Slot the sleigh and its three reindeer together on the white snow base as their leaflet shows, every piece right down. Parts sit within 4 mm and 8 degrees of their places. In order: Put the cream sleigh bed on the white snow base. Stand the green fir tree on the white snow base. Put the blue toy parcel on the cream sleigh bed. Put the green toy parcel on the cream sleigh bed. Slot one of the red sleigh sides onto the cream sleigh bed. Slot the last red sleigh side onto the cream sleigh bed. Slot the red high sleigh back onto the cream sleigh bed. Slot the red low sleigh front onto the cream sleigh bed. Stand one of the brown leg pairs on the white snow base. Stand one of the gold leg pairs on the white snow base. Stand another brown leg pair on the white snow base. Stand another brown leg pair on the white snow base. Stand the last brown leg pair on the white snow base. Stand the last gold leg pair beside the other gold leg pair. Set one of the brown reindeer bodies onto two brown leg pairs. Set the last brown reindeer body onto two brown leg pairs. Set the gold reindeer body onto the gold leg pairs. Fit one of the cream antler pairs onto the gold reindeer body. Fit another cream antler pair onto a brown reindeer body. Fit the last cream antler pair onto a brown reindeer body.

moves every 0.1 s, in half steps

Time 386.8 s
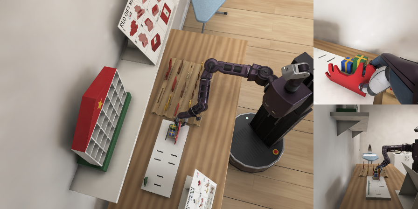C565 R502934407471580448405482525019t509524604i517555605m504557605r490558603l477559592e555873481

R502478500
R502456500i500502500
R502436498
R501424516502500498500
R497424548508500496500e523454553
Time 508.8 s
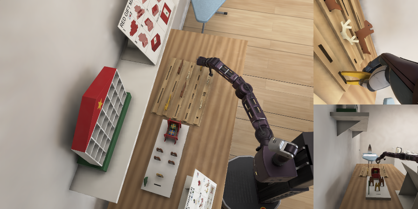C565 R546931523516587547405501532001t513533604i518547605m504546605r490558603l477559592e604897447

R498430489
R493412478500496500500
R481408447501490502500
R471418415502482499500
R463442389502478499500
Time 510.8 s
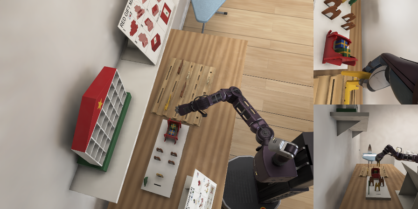C565 R504904416478587544411501454001t513533604i518547605m504546605r490558603l477559592e586895440

R455492373500472500500
R456494375498472501500
R454494376498472501500
R453494375500472500500
R454492376500474500500
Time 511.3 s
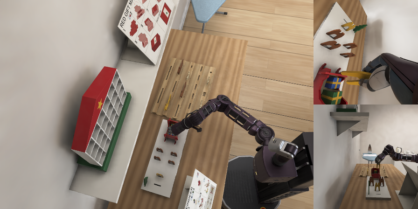C565 R492902384468587537425501433001t513533604i518547605m504546605r490558603l477559592e567894425

R456492375500474500500
R455492373499472503500
R455494373499472503500
R456492375499472503500
R456492375500472500500
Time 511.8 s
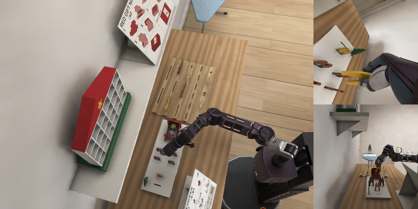C565 R479901352460587528444501417001t513533604i518547605m504546605r490558603l477559592e552891403

R454494376500474500500e481404419
R454496376499474503500e486408412
R453498384498476504500
R455518381498472501500
R460552394498476501500
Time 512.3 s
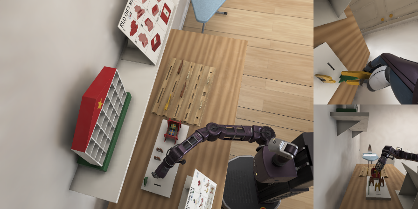C565 R468903321455587518464501407001t513533604i518547605m504546605r490558603l477559592e547880375

R469582415498482501500
R482600449499490503500e498544441
R494604480e497552492
R498590501e494552516
R499568503
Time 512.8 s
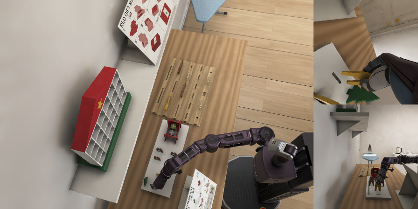C565 R464926312453587515470501405001t513533604i518547605m504546605r490558603l477559592e546891361

R502536499
R503514498500498500500
R503500501
hold
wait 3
R503498501
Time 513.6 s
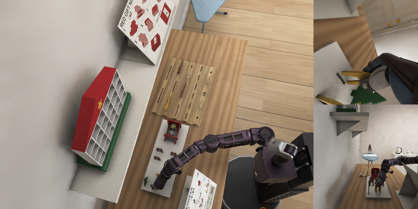C565 R464930312453587515471501404001t513533604i518547605m504546605r490558603l477559592e546894362

R504498502
hold
hold
hold
R501506502498490497500
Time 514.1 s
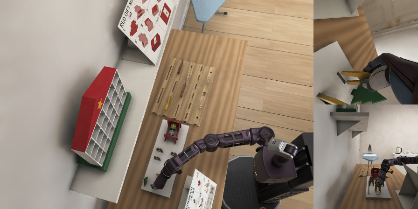C565 R464930312453587515471501404001t513533604i518547605m504546605r490558603l477559592e546894363

R497514507495482496500
R497512507495486496500
hold
hold
hold
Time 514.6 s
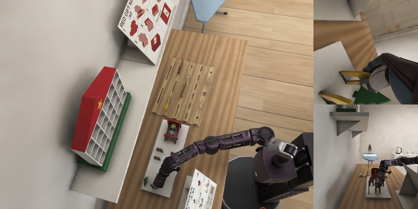C565 R463932313454589508479498402001t513533604i518547605m504546605r490558603l477559592e546895360

R502500499
hold
hold
hold
R504500499503498501500
R503502498
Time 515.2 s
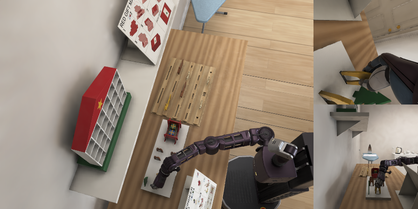C565 R464932313454588509480499402001t513533604i518547605m504546605r490558603l477559592e546895360

R503502498
R503504498
R503506501
R503506501
R502506499
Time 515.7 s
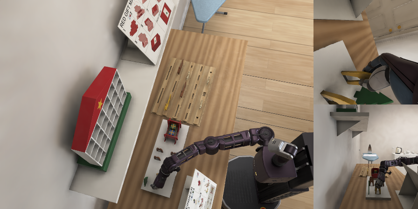C565 R464933313454588509480500402001t513533604i518547605m504546605r490558603l477559592e546896360

R502510499
R503498498
Rt499500501i499498500m499499501
R502492499i498494499m499498501
Rt499502501i498492499m499497501
